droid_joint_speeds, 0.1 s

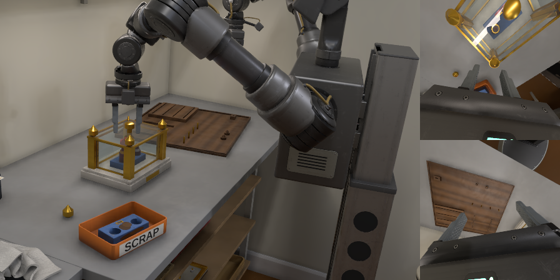R joints 156 41 -119 128 -75 48 143, 365 -286 1082, 0 0 -100, -46 89 0, 110. L joints 131 21 -125 101 -65 34 -79, 526 195 980, 0 0 -100, -91 -42 0, 46. Torso joints 603. Base. Camera 40 1338 1423, 21 -91 -35, -96 -25 8

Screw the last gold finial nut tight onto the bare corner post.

[0.01, 0.02, 0.00, 0.02, 0.00, 0.00, 0.01, 0.00, -0.04, 0.18, 0.03, -0.11, -0.21, -0.04, 0.87, 0.58, 0.000, 0.000, 0.000, 0.00]
